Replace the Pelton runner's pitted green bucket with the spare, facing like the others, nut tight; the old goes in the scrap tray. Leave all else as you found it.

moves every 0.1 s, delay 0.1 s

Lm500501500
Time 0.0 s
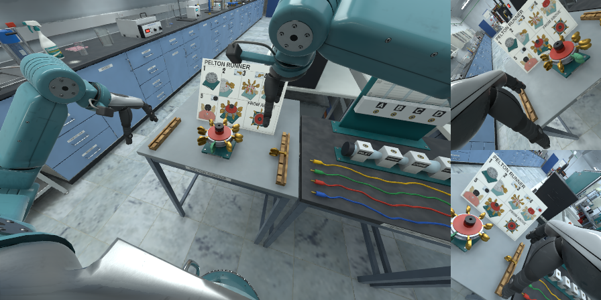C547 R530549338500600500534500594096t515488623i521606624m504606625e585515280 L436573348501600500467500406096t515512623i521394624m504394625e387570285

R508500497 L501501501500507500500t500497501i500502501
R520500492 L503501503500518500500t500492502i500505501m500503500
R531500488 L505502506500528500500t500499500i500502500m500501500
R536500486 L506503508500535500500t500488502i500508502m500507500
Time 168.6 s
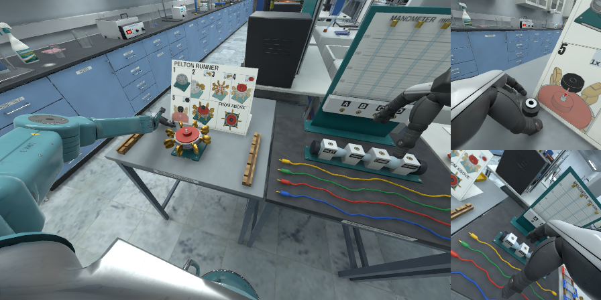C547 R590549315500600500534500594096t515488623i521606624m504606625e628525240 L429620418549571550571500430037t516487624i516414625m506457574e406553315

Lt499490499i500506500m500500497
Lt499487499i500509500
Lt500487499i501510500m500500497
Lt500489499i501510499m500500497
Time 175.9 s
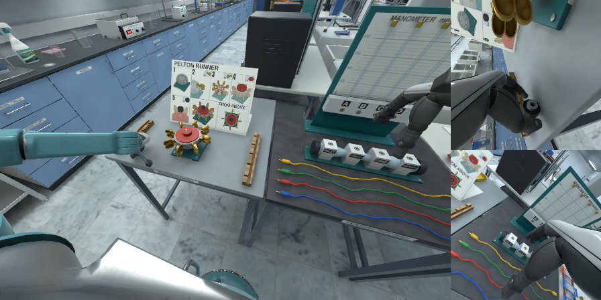C547 R590549315500600500534500594096t515488623i521606624m504606625e628525240 L407617365442581511482500402033t515486624i515420625m506457574e382544293

hold
Le499508496
Le499510495
Le499512494
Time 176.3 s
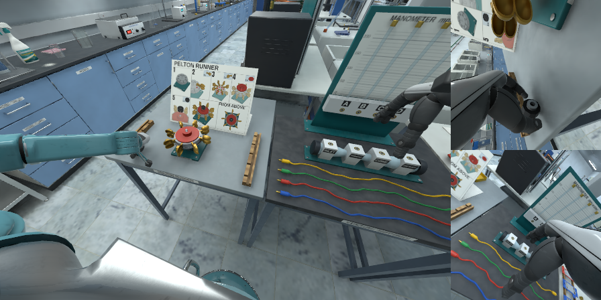C547 R590549315500600500534500594096t515488623i521606624m504606625e628525240 L407617365442581511482500402033t515486624i515420625m506457574e381547291

hold
Le500511495
hold
Le500513494
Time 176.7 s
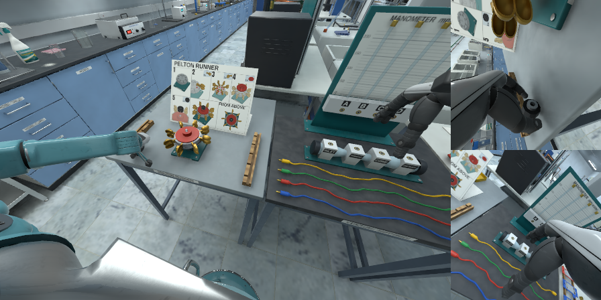C547 R590549315500600500534500594096t515488623i521606624m504606625e628525240 L408617365442581511482500402033t515486624i515420625m506457574e381550290

Le501516493
L501501500e501518491
Le502519491
Le503522490
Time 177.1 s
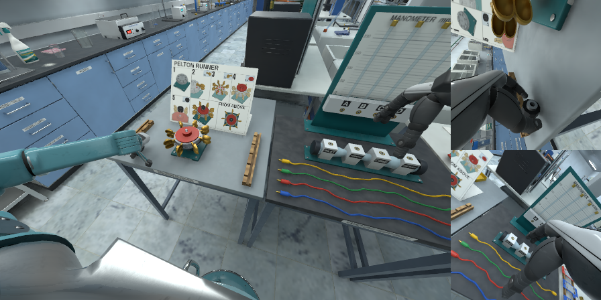C547 R590549315500600500534500594096t515488623i521606624m504606625e628525240 L408618365442581510482500402033t515486624i515420625m506457574e381558286

L500500500e505525488
Le508529487
Le511532486
L500500500500500498500t500502500i500497500e508523488
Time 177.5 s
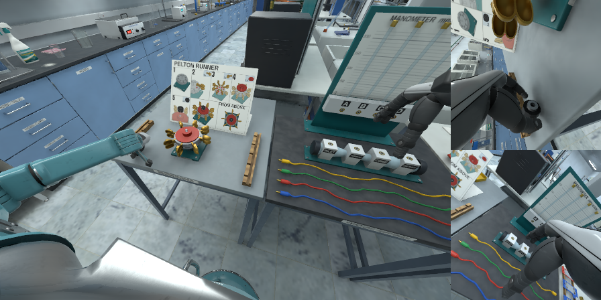C547 R590549315500600500534500594096t515488623i521606624m504606625e628525240 L407617365442581511482500402033t515486624i515420625m506457574e383566282

L499499500499500493500e500506492
L498499500498500488500t500502500i500498500
L497499501497500485500
L497499501497500483500
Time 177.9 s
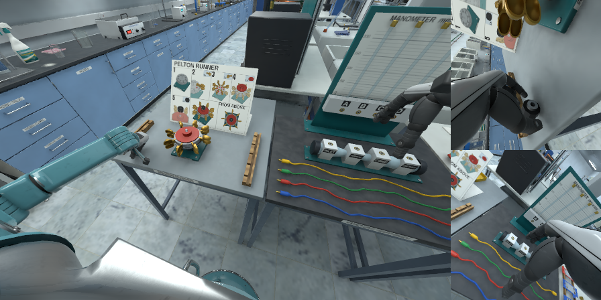C547 R590550315500600500534500594096t515488623i521606624m504606625e628525240 L407617365450586509482500402036t515488624i515418625m506457574e384570278

L497499501497500482500
L497499501496500481500
L496499501496500481500
L496499501497500481500
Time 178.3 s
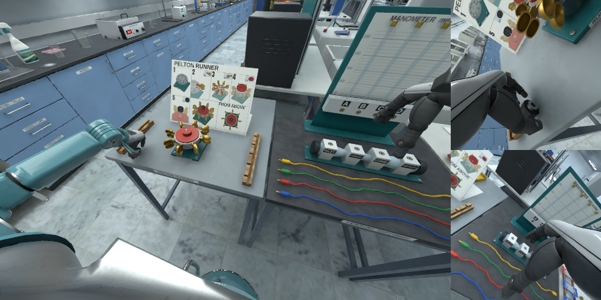C547 R590549315500600500534500594096t515488623i521606624m504606625e628525240 L407617365477597504482500402036t515488625i515418625m506457574e380566275

L496500501497500481500
L496500501496500481500
L496500501496500482500
L496501501497500482500
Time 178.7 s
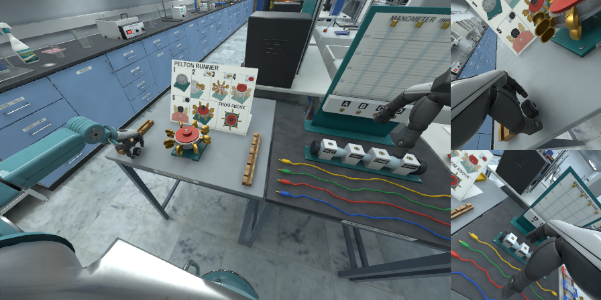C547 R590549315500600500534500594096t515488623i521606624m504606625e628525240 L406617365501600500482500402036t515488624i515418625m506457574e379565273

L496501501497500481500
L496501501497499481500
L497501501496500481500
L497501501496500481500
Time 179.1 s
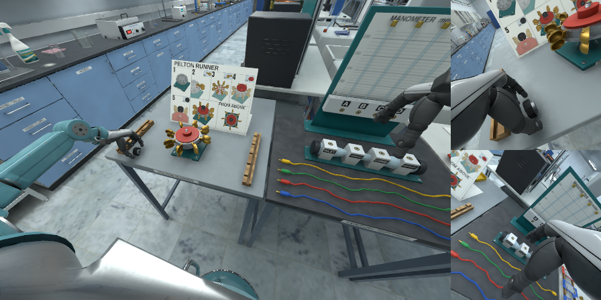C547 R590549315500600500534500594096t515488623i521606624m504606625e628525240 L405617366528596495482500402036t515488625i515418625m506457574e381568273

L497501501496500482500
L496502501497500482500
L496502501497500482500
L497502501497500483500
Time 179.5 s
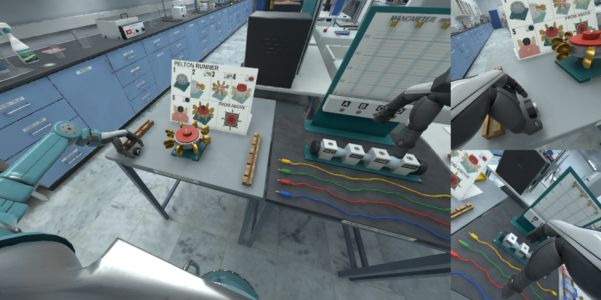C547 R590549315500600500534500594096t515488623i521606624m504606625e628525240 L405617366552585490482500402036t515488624i515418625m506457574e385573277

L498502500497500485500
L499502500498500490500
hold
hold
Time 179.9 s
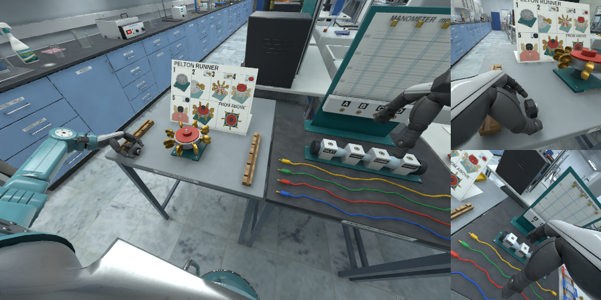C547 R590549315500600500534500594096t515488623i521606624m504606625e628525240 L405618366569571487482500402036t515488624i515418625m506457574e389575283

Lt500499500i500501500
L499500498t500497500i500503500
L498500497t500493500i500507500m500500498
L497501496t500499500i500501500m500499500
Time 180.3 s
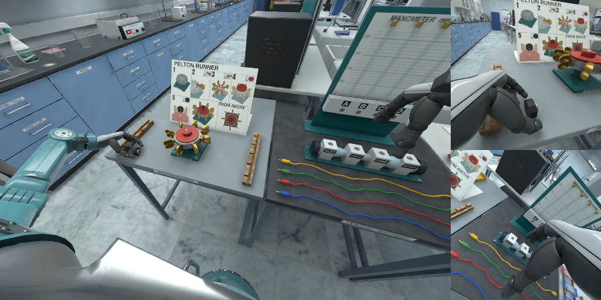C547 R590549315500600500534500594096t515488623i521606624m504606625e628525239 L405618365569571487482500402033t515487625i515420625m506457574e389575283

L498501497i500499500m500500501
L499500498t500502500i500498500m500500501
hold
hold
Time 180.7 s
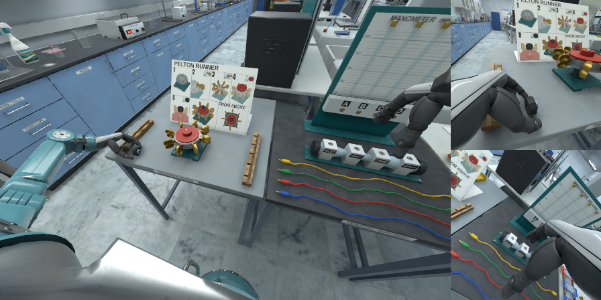C547 R590549315500600500534500594096t515488623i521606624m504606625e628525240 L404618364569571487482500402032t515486625i515420625m506456574e389575281

Lt500497500i500503500
Lt500495500i500505500
Lt500495500i500505500
Lt500495500i500505500
Lt500495500i500505500
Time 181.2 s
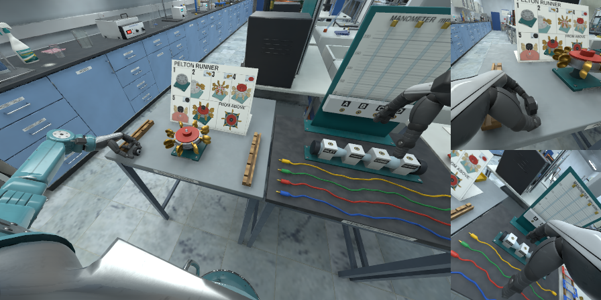C547 R590549315500600500534500594096t515488623i521606624m504606625e628525240 L404618364569571487482500402025t515481625i515425625m506456574e389575281

Lt500496500i500505500
Lt500496500i500505500
Lt500495500i500505500
Lt500497499i500502499
Lt500493498i500507498m500500498
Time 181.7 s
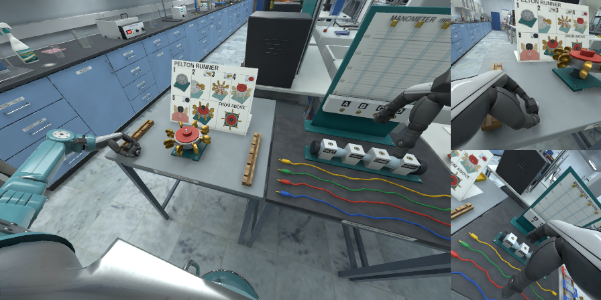C547 R590549315500600500534500594096t515488623i521606624m504606625e628525240 L404618364569571487482500402019t515477625i515430626m506456574e389575281

Lt500489497i501511497m500500497
Lt501488498i502512498m500500497
Lm500500497
Lt501489498m500500497
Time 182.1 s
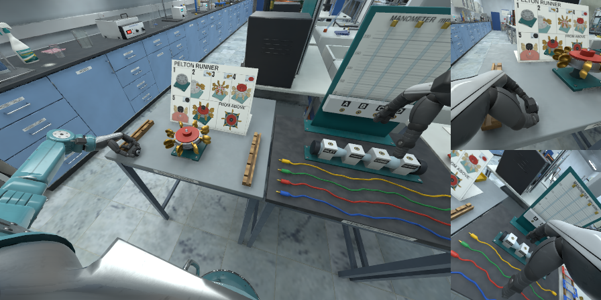C547 R590549315500600500534500594096t515488623i521606624m504606625e628525240 L404618364569571487482500402017t515476624i515431625m506456571e389575281

Lm500500497
Lm500500497
hold
Lm500500497
L500498500500500501500
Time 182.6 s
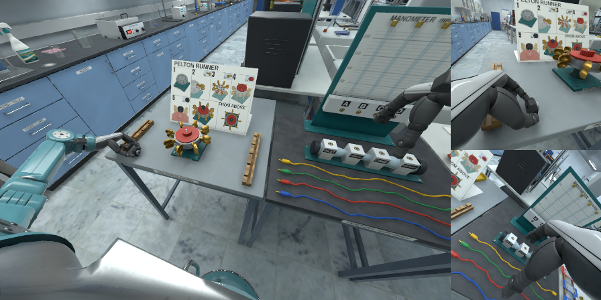C547 R590549315500600500534500594096t515488623i521606624m504606625e628525240 L404618364569571487482500402017t515476624i516431626m506456566e389575281

L500494500501500505500m500500497
L501492499502500510500
L502492499502500514500
L503494499503500516500t502489497m500499499
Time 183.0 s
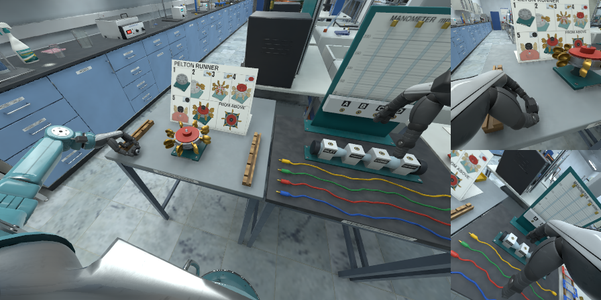C547 R590549315500600500534500594096t515488623i521606624m504606625e628525240 L404616364562578488482500402017t515476624i516431626m506456564e387574279

L503495500503500517500
L504497499503500517500e488486489
L504497500504500517500e488484491
L504498499504500518500e490485493
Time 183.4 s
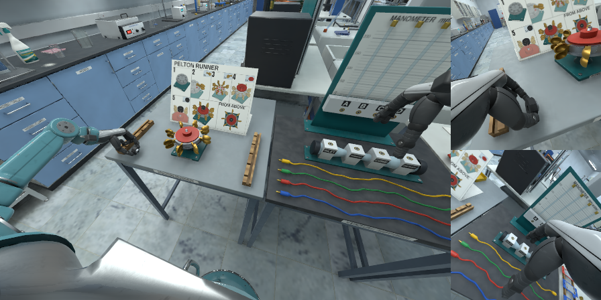C547 R590549315500600500534500594096t515488623i521606624m504606625e628525240 L404615364541591492482500402018t516476624i516431626m506455563e382569274

L504498499503500518500
L504499499503500518500
L504500499503500518500
L504500499504500518500
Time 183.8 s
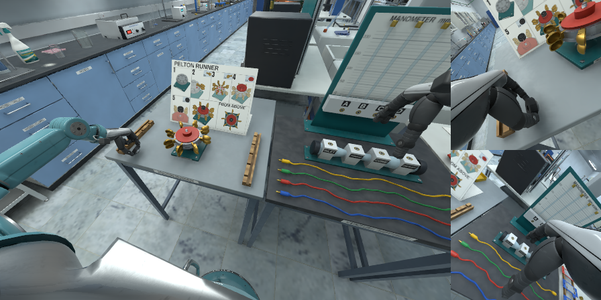C547 R590549315500600500534500594096t515488623i521606624m504606625e628525240 L405615364515599497482500402018t516476624i516431626m506455563e378563272

L504499500504500517500
L504500499503501517500
L504500500503501518500
L504501499503500518500
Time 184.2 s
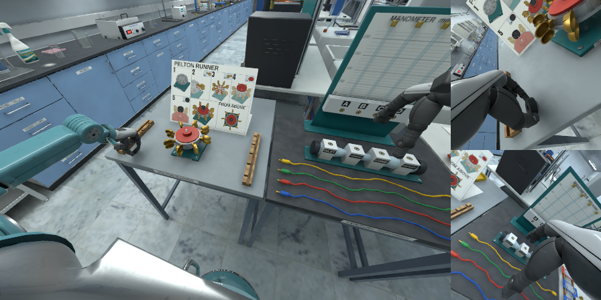C547 R590549315500600500534500594096t515488623i521606624m504606625e628525240 L406615364486599502481500402018t516476624i516431626m506455563e377559274

L504501499504500518500
L503501499504500518500
L503501500503500518500
L503502500503500518500
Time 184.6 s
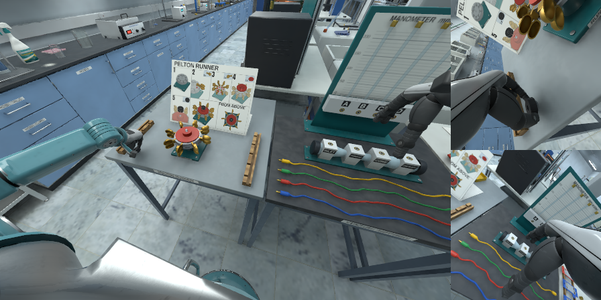C547 R590549315500600500534500594096t515488623i521606624m504606625e628525240 L406615364464593507482500402018t516476624i516431626m506455563e378560276

L503502500503500518500
L503503499503500518500
L503505499503500518500
L503505499503500515500
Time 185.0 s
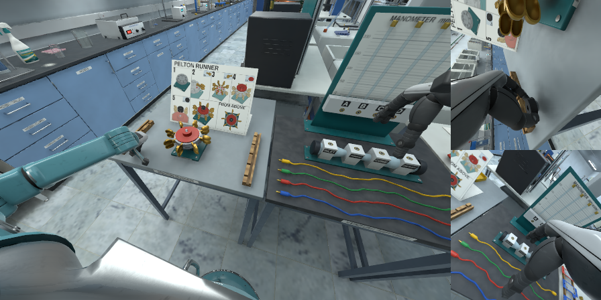C547 R590549315500600500534500594096t515488623i521606624m504606625e628525240 L407616364439578511482500402018t516476624i516431626m506455563e383567280

L502504500502500511500
L501503500501500507500
hold
hold
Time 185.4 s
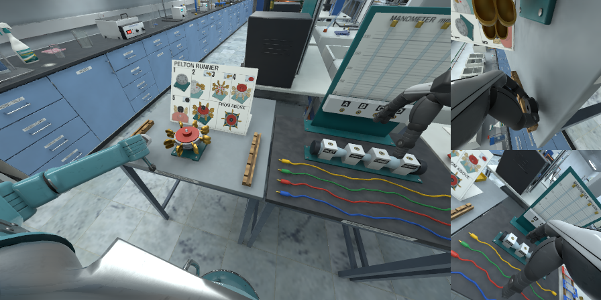C547 R590549315500600500534500594096t515488623i521606624m504606625e628525240 L407617364430571512482500402018t516476624i516431626m506455563e386571281

hold
L500502500
L500504500
L500505500
L500505500t500492499i500509498
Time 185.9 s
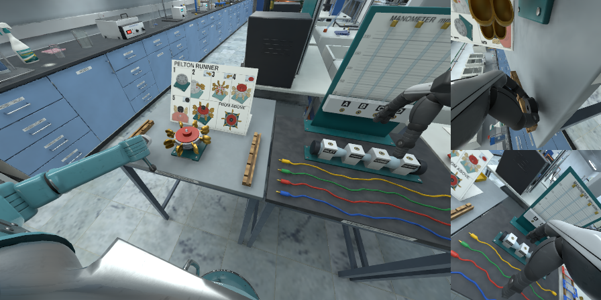C547 R590549315500600500534500594096t515488623i521606624m504606625e628525240 L407617364431571512482500402018t516476624i516431626m506455563e386572281

Lt500497500i500503500
Lt500501500i500499500
L500500500i501499500
Lt500502500i500498500
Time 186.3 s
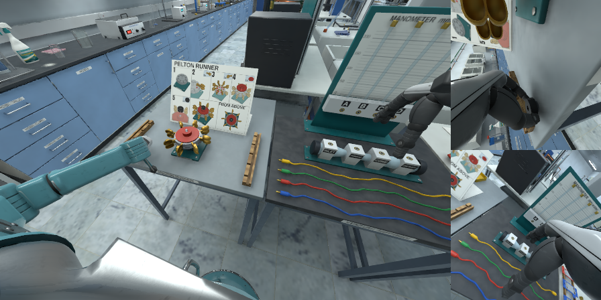C547 R591549315500600500534500594096t515488623i521606624m504606625e628525240 L407619364431571512482500402020t516477624i516429626m506455563e387572281

Lt500502500i500498500
Li500498500
Li500498500m500501503
Lm500501506
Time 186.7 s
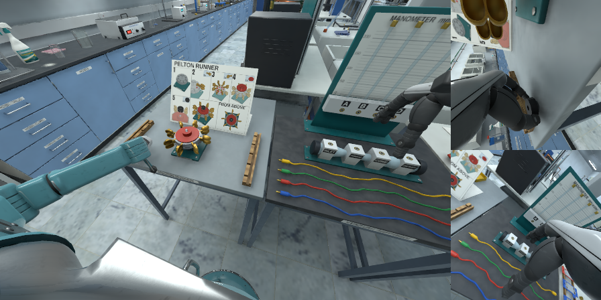C547 R591549315500600500534500594096t515488623i521606624m504606625e628525240 L407619364431571512482500402023t516479624i516427626m506456563e387572281

Lm500500506
Lt499502500i499498500m500500506
L499499500500500497500t499503500m500500505
L499498500499499494500m500500504
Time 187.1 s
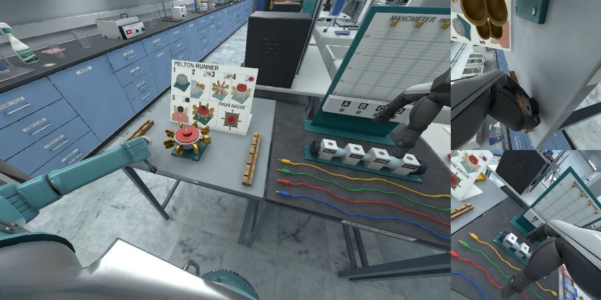C547 R591549315500600500534500594096t515488623i521606624m504606625e628525240 L407619364431571512482500402024t515480624i515425626m506456571e387572281

L499496500498499491500t500504500i500497499
L499495501498498489500t500501500i500499499e492488500
L498495501498496487500t500504500i500496500m500500501e492487500
L498494500498494486500t500502500i500498500
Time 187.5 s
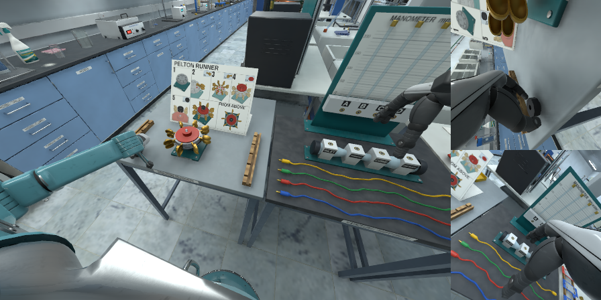C547 R590549315500600500534500594096t515488623i521606624m504606625e628525240 L407617364441580509484500401028t515483624i515423625m506456573e384569281

L498493501499493485500t500505500i500496500
L497493501499492484500t500502500i500498500
L497492501499492484500t500504500i500496500
L497492500499492484500t500502500i500498500
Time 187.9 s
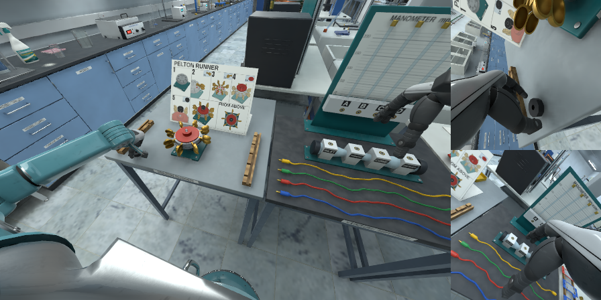C547 R590549315500600500534500594096t515488623i521606624m504606625e628525240 L406614364462593502496500400035t515487624i515419625m506456574e381564279

L498493500500492484500t500504500i500497500
L497493501501491484500t500502500
L497494501501491484500t500503500i500497500
L497494500501492485500
